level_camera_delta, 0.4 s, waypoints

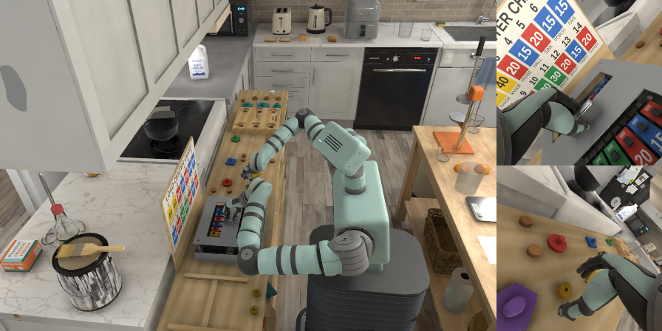R -45 1128 1431, 0 100 0, -38 0 92, 61, tips 12 3 104, 18 76 105, 4 76 105. L -106 1055 1116, -11 99 2, 98 12 -19, 9, tips 12 -32 105, 18 -54 108, 2 -53 108. Base. Camera 2012, -2 58 81, 100 4 0

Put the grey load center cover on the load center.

R500500500500500500499t500500500i500500500m500500500 L500515500500500501491t500484494i500508498m501509496 B500500500
